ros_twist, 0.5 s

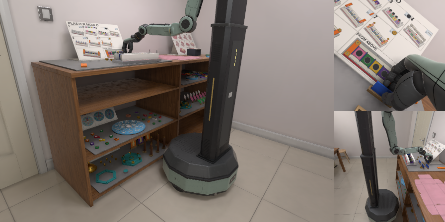R 677 162 929, 29 2 -96, 95 6 29, 13, tips 20 40 148, 31 73 150, 8 72 149, -13 48 80. Base. Camera -679 1173 1045, 62 -70 -35, -74 -67 2

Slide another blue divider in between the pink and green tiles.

twist: {linear: {x: 0.000, y: 0.000, z: 0.000}, angular: {x: 0.00, y: 0.00, z: 0.00}}
gripper: {position: 0.000}
thumb: {thumb_x: 0.001, thumb_y: 0.012, thumb_z: 0.000}
index: {index_x: 0.000, index_y: -0.014, index_z: 0.000}
middle: {middle_x: 0.000, middle_y: -0.015, middle_z: 0.000}
ring: {ring_x: 0.000, ring_y: 0.000, ring_z: 0.000}
cmd_vel: {linear: {x: 0.000, y: 0.000}, angular: {z: 0.000}}
